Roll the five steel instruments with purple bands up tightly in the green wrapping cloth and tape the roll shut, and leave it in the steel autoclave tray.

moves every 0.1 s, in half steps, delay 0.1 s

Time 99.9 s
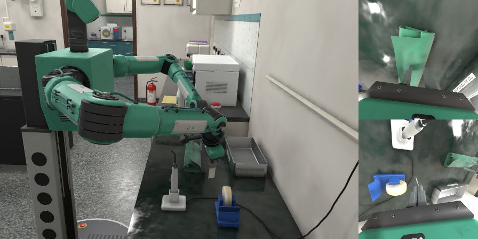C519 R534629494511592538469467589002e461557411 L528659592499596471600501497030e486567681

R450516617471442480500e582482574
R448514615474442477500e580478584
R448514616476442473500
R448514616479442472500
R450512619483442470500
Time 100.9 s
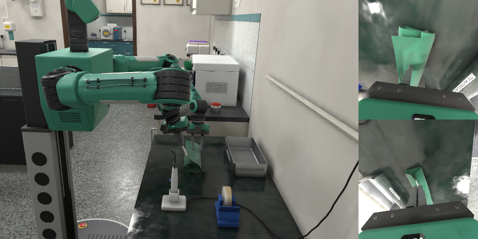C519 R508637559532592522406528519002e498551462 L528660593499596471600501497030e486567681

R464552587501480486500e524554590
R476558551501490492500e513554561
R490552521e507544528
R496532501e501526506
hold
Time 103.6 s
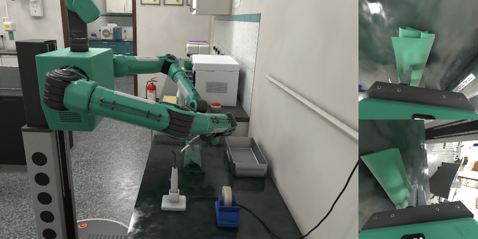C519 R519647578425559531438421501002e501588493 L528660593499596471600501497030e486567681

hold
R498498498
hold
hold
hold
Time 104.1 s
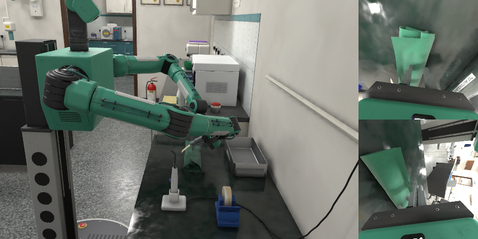C519 R520647578423555531442418501002e500589496 L528660593499596471600501497030e486567681

hold
hold
R502508498
R509518498
R506524499501500496500
R500524498500500490500
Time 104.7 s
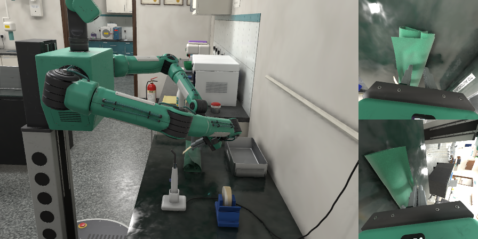C519 R521650578423556531442419502002e500590498 L528660593499596471600501497030e486567681

R492524499499500482500
R491524496499500471500
R494518497499500459500e509468453
R499510496499500451500
R501504496499500449500
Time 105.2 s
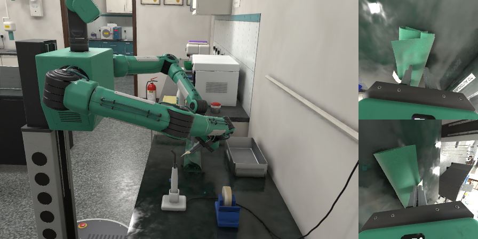C519 R521657578440574531423437502002e501588491 L528660593499596471600501497030e486567681

R501506496499500449500
R503508496497500449500e504448468
R503506496497502449500e506444481
R502504498500500447500
R501504496500500447500
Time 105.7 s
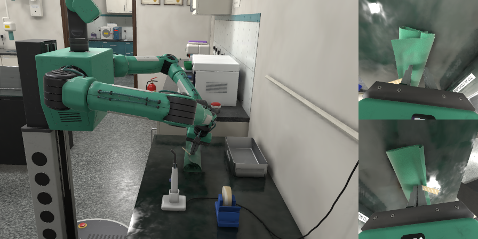C519 R522658578482594529402480503002e502574480 L528660593499596471600501497030e486567681

R501504496497500449500
R501504496499500453500
R498502498500500469500e502474513
hold
hold
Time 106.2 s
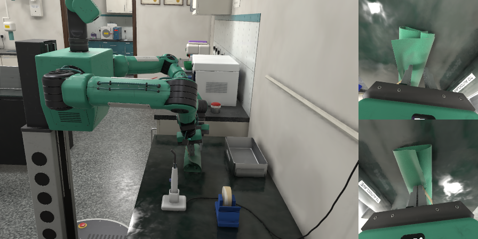C519 R522659578518594529402518503002e503562481 L528660593499596471600501497030e486567681

hold
hold
hold
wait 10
R498502500500500498505
R498504500500500500512
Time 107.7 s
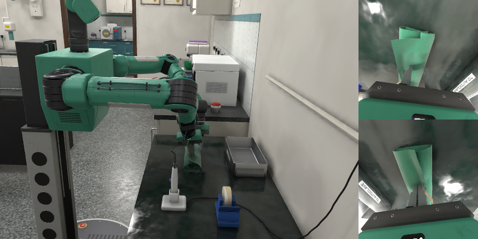C519 R522659578518594529402518503002e503561481 L528660593499596471600501497030e486567681

R504502499499500504500
R511498498501500508515
R516498501502500513500
R520498502501500516512
R528498503501498518500
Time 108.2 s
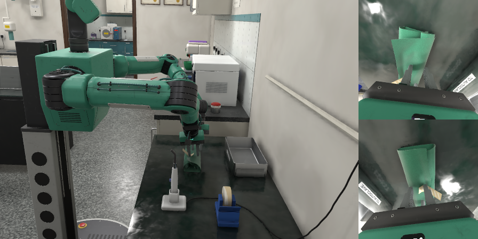C519 R524660578513595529401512503029e503563481 L528660593499596471600501497030e486567681

R532498504501500516518
R524498502500500510500
R512496500502500502518e501508506
R502498500e501498506
R494502499500500500512e500502502
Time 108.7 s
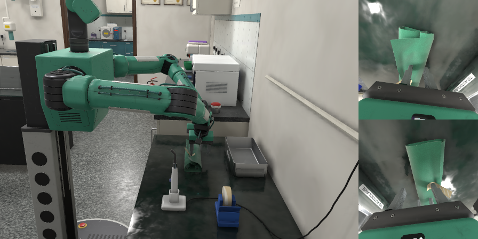C519 R531660579501596529400500503076e503567482 L528660593499596471600501497030e486567681

R486506499e500504502
R480512498e500508502
R478512498
R476514498
R478514498
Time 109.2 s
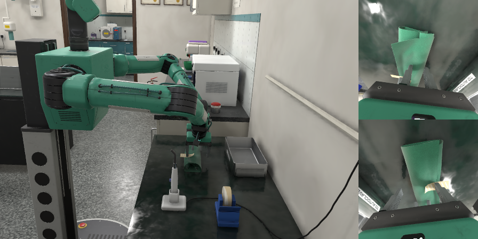C519 R528662579501596529400500503088e503567482 L528660593499596471600501497030e486566681

R484518499
R488520500
R490520498500500498495
R490512498
R490504498500500500495
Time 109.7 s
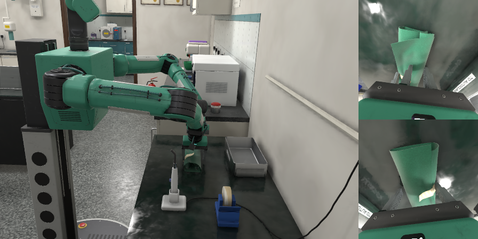C519 R524667579501596529400501503088e503570483 L528660593499596471600501497030e486566681

R490500498500500500495
R490500498
R492500499500500500495
R496498499
R498498500500500500495
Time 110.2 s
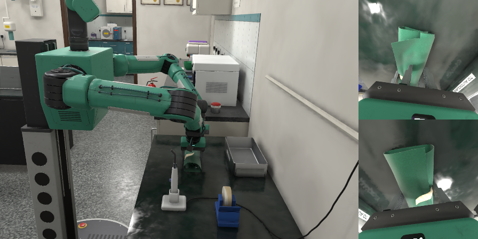C519 R522668579501596529400501503074e503570482 L528660593499596471600501497030e486566681

hold
R498498500500500500495
hold
R498498498500500500495
hold
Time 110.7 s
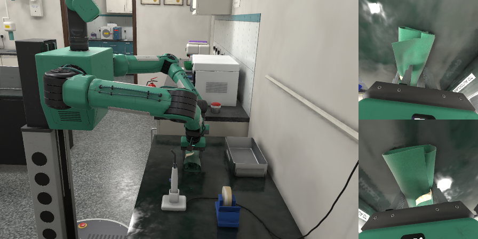C519 R522668579501596529400500503066e503570483 L528660593499596471600501497030e486566681

R498500498500500500497
hold
hold
R496498499500500498517
hold
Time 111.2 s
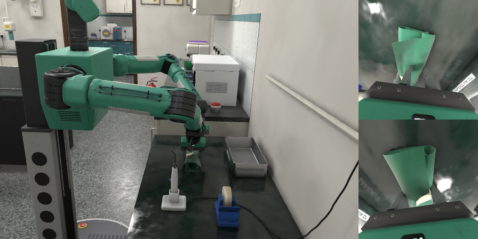C519 R522668579501596529400500503060e503570483 L528660593499596471600500497030e486566681

R496496499502500500524
hold
R497496495500500500500
R495496483
R496496467e498492477
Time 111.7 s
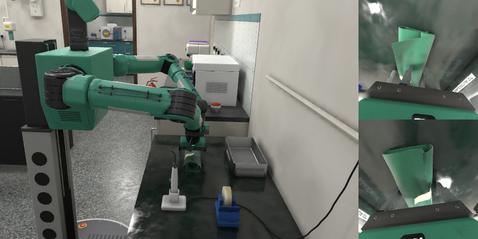C519 R522668579501596529400501503097e503570482 L528660593499596471600501497030e486566681

R496498455e496492467
R497498451e493498460
R496500457e493496462
R496500467
R497500481
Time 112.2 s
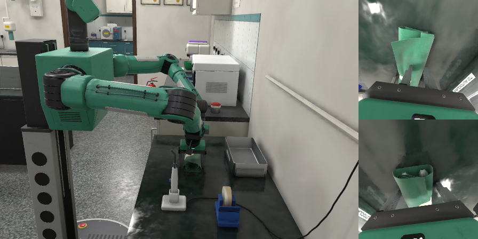C519 R521667568502596529400501503097e502568473 L528660593499596471600500497030e486567681

L498498500
hold
hold
L504492499500500500522
L508488499500500500540
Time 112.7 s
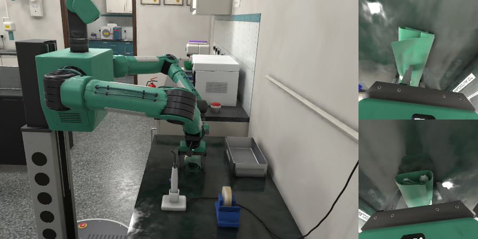C519 R521668566502596529400501503097e501568471 L528659593499596471600501497032e486567681

L506490511500500500530
L500496522500500500524
L493502525
L484508519500500498504
L473518511
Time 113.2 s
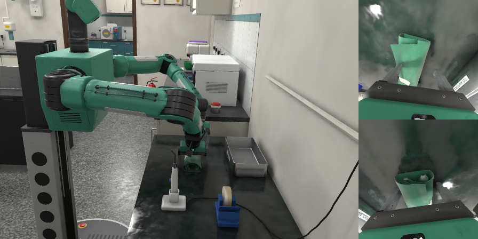C519 R521668566502596529400501503097e501568471 L529659597499596471600500497092e484567684

R496498497500500500492 L469528504500498500496e498508502
R498500498 L476536500
R498504498500500500460 L486536497500500500460
R498504498500500500460 L492526499500500500460
R498502500500500500490 L496510499500500500490
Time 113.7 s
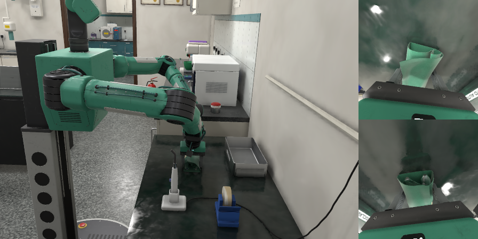C519 R521668566502596529400501503066e501568471 L523667598499596471600500497058e483570685

R498502500500500500490 L496504499502500500490
R498502500500500500490 L498504500502500500490
R498500500500500500490 L498502498500500500490
R498500500500498500490 L498502498500500500490
L498502498500500500490
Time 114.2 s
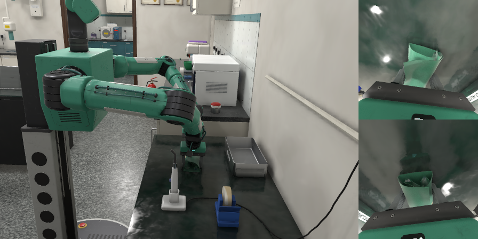C519 R521669566502596529400501503066e501568471 L523668598499596471600500497054e483570685

hold
hold
hold
hold
hold
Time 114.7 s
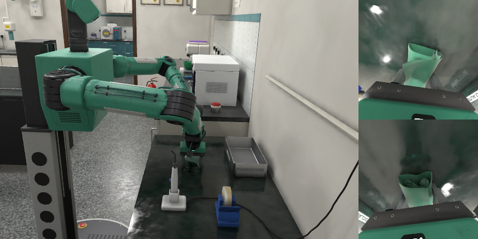C519 R521669566501596529400500502066e501568472 L523668598499596471600500497054e483570685

hold
hold
hold
hold
hold
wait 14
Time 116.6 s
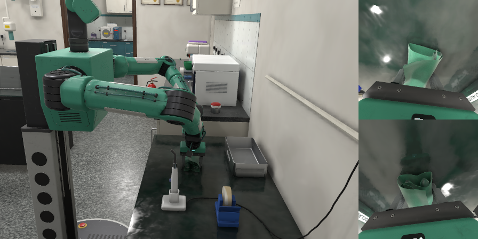C519 R521669566501596529400501502066e501568472 L523668598499596471600500497054e483570685

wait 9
L498498500
hold
hold
L498498498
hold
hold
L498498500
hold
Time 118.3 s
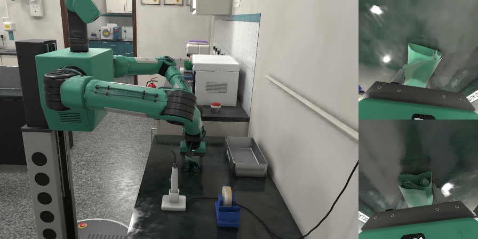C519 R521669566501596529400501502066e501568472 L523667599499596471600500497054e483570685

R498496500502500500510 L498498498500500500510
R498496498502500500507 L498500498500500500506
L498502498
hold
R498500498500500500497
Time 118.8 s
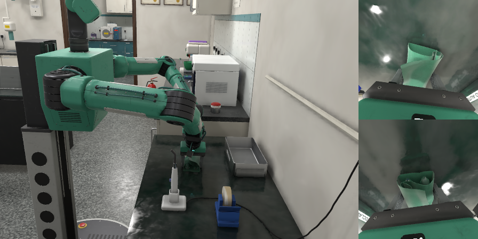C519 R521668566501595530400500502073e501568471 L523668599499596470600500497060e482570685

hold
R498498498500500500512 L496502497502500500510
hold
hold
R498498500 L498500498
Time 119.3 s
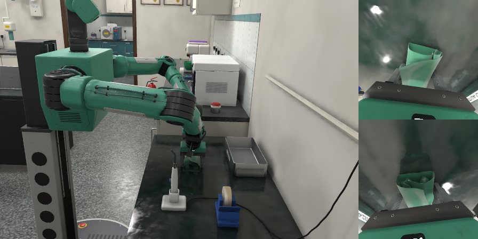C519 R521668566501596530400500502083e501568471 L523668598499596471600500498070e483570685

R498498500500500498506 L498500498500500500512
hold
hold
hold
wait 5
L499478504500500502505
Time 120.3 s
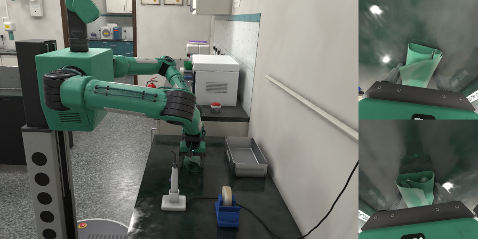C519 R521668566502595530400501502089e501568471 L523668598500596471600500498081e483570685

L498454510498500500494
L490436512498502487500
L477434512498502475485
L466444508500500467500
L457462502499500461481
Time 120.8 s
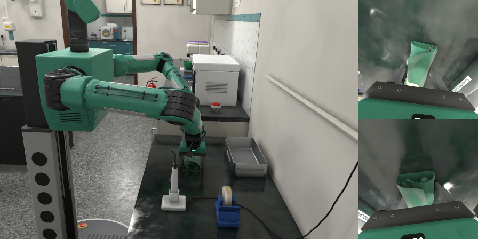C519 R521668566502595530400501502089e501568471 L521656601508595470600491497061e476565692

L448482494498500457500
L441498489498500455482
L440512483499500453500e472556517
R498498498 L445518480499502453490
L458522474497502459500
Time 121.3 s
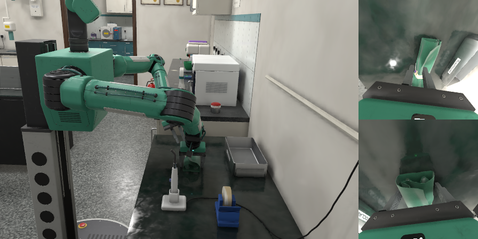C519 R521668566502595530400501502089e501568471 L508653600545584470588453498024e465572701

L470522474498500469500
L483514483499500482500
L493504493
hold
hold
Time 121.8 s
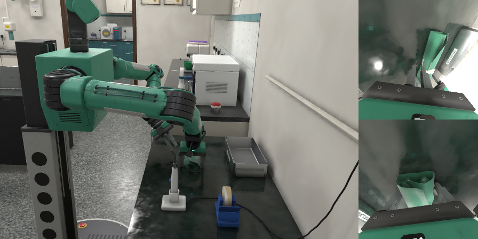C519 R521668566502595530400501502089e501568471 L501657596563571469575433498014e464585699

R495496495500500500516 L516484501500500520523
R492492488 L532470504503500539540
R493486472 L542464504503500547538e537408488
R494482458500500500497 L544468502503500549536
R495478450 L553472500503498551500
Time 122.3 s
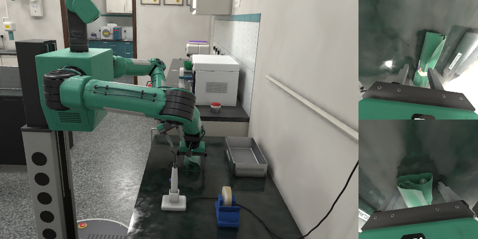C519 R520667563502596530400501502105e501567468 L507653597545584470588452497057e468573698

R493478450500500500494 L561480501503498551515e543460467
R491478448 L567486500502500553500e546490460
R492478446500500502481 L569494501502500555505
R490480453 L574506497502498555500
R486488467500500500479e488490475 L576520494502498555504
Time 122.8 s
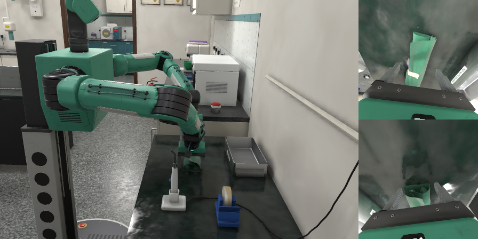C519 R519661550502596529400501503078e496562455 L524649597500596472600499497097e480563688

R484496477e493488484 L572524495501500551500
R485498481500500500479e494496489 L562520497501500541500
R486502487 L537512497502500525500
R487506494 L513504498
R490504500
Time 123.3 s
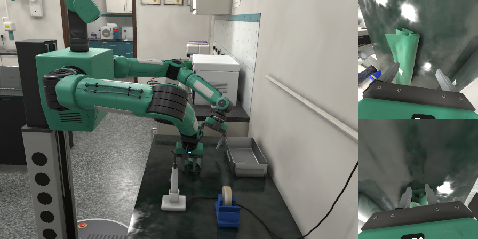C519 R516660543501596530400501503036e494560449 L541654596460587472591540497101e495572668

R494502501 L497498504500498500500
hold
hold
L476490500506502481500
L453480503511504463500
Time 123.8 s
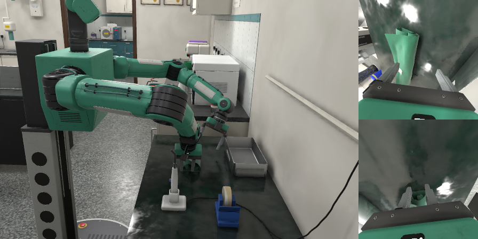C519 R515661543501596530400501503036e494560449 L541654596460587472591541498101e495573667

L440472507512504455500
L438476505513504454500e467446549
L444490504515502454500e476452532
L453504503514502456500
L461528501513500462500
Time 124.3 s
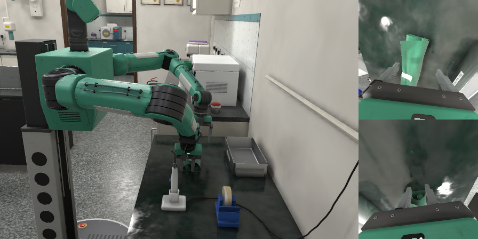C519 R515661543501596530400501503036e494560449 L528649598497599484600503498101e486559681

R500498500 L471546501512498468500
L486552499508500481500
L496546499
L500528500
hold
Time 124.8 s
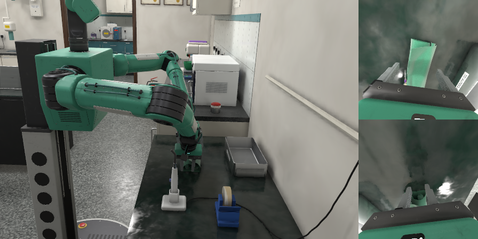C519 R515661543501596529400501503036e494560449 L522660598520598492598479497101e487563681

hold
hold
L509506496
L520516491
L520518490e516506479
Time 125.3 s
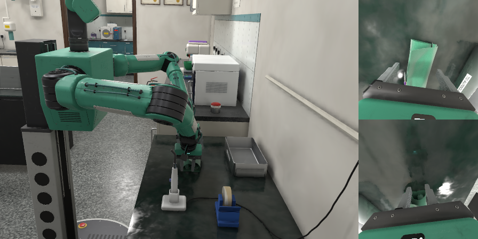C519 R515661543501596529400501503036e494560449 L523662598520598492598480497101e487564680

L517512487
L507504483
L501500482
L499502482
L500500480
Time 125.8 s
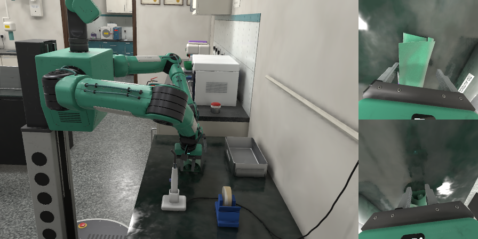C519 R515661543501596529400501503036e494560449 L527665594519598493598480497101e491565675

L498500479
L499500482498498498500
L498500487
hold
hold
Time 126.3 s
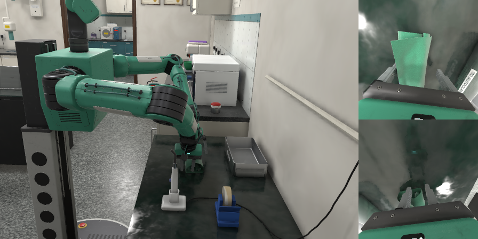C519 R515661543501596529400501503036e494561449 L527665591520598493598480497101e493566672

hold
hold
R479492502500490490484 L492496501495490503500
R462488507499482482474 L483492505491482506497
R459488525501486482500 L478494520482488511500
R468490543505496485500 L478500532475498516491
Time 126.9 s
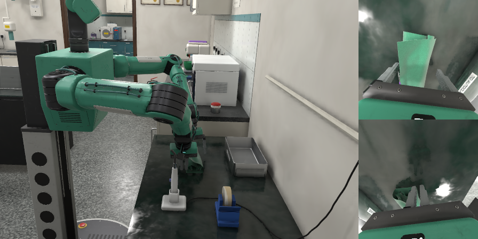C519 R511660544507595530401509495010e493559449 L524665591517598490599484504098e492566674

R477492559505498487497 L482506543466500518500
R482496566504498489490 L485510546464500518489
R485498570506500491500e523522553 L491510539469502513500
R487498571508500491500e519522552 L497508526479500506460e476514520
R491502570507498493500 L500504510487500502460e485506514
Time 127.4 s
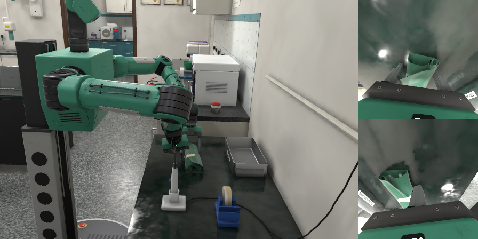C519 R505659562517592534402520494000e498563459 L521667602503593462600499506071e477571691

R497506569507498497500 L498502502496500501490e493508507
R501508569508498499500 L496500499500500500490
R501506569509498498500 L496500499502500500490
R504510568507498497500 L496500499502500500490
R507512560506498499500 L498500500500500500490
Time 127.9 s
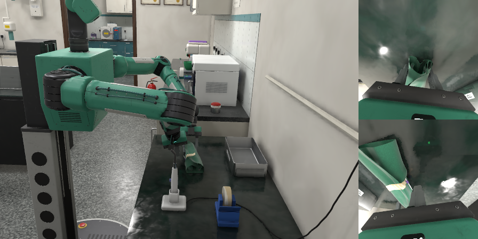C519 R505661581518589541403523494000e502570473 L521667603503591459600500506049e475571693

R511514549e505518540 L498500500500500500490
R512512533504500499500e504510535
R505506517e501510516
Re500506502
R498498498
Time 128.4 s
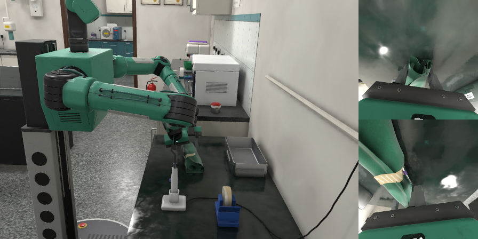C519 R507664591518588544403523494000e503574483 L521667603503591459600500506049e474572693

hold
R500500500
R501502508
R501506516
R504508521
R509510520
